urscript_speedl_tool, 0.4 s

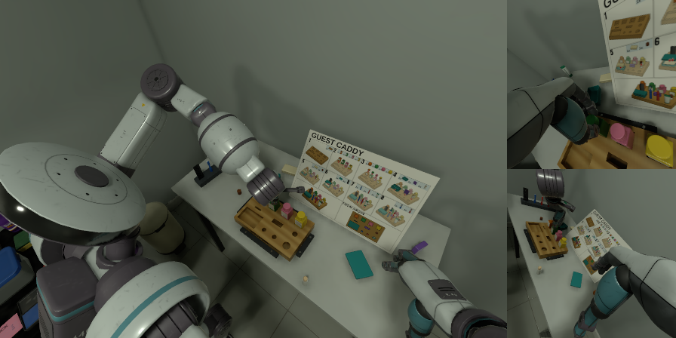R 234 570 107, -1 100 0, 10 0 99, 119, tips 21 -14 152, 30 130 154, 6 130 155. L -21 728 496, -1 100 0, 7 0 -100, 19, tips 22 -38 153, 34 -76 154, 9 -78 154. Camera 1634, -10 74 66, 99 13 0

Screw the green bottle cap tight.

speedl(in_tool([0.000, -0.001, 0.000, 0.00, 0.00, 0.00]), a=5) # right
rq_move(0) # right
set_thumb([0.000, 0.000, 0.000]) # right
set_index([0.000, 0.000, 0.000]) # right
set_middle([0.000, 0.000, 0.000]) # right
speedl(in_tool([0.000, 0.002, 0.001, -0.01, -0.01, 1.82]), a=5) # left
rq_move(247) # left
set_thumb([0.000, 0.000, 0.000]) # left
set_index([0.000, 0.000, 0.000]) # left
set_middle([0.000, 0.000, 0.000]) # left
